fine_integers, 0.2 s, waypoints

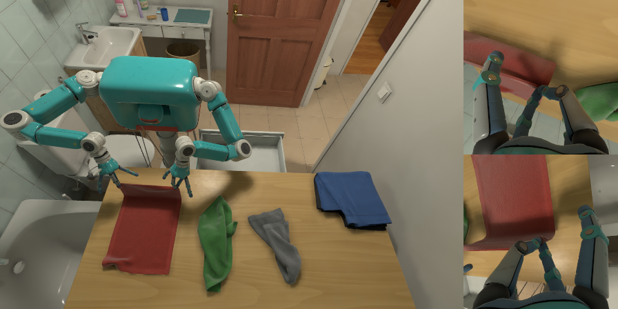R 436 -106 960, 39 25 -89, -75 -48 -46, 0, tips 0 -7 125, 75 0 122, 0 3 127, -85 0 118. L 435 155 960, 39 -24 -89, -75 48 -46, 0, tips 0 4 121, 75 0 122, 0 -4 124, -83 0 119. Base. Camera 883 376 1881, -57 2 -82, -3 100 4
43600,-10577,95966,-23742,12958,-3186,0,0,-661,12506,7543,0,12172,0,267,12653,-8490,0,11761,43544,15497,95978,-13626,24973,-5992,0,0,358,12115,7512,0,12179,0,-364,12367,-8273,0,11900,0,0,0

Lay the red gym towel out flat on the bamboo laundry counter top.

40045,-10569,92760,-23799,12940,-3126,2,0,2033,10515,7492,0,12215,0,-3676,9450,-8555,0,11724,40052,15469,92772,-13815,24821,-6048,0,0,-1582,10661,7520,0,12172,0,2744,9612,-8463,0,11770,-10,1,0
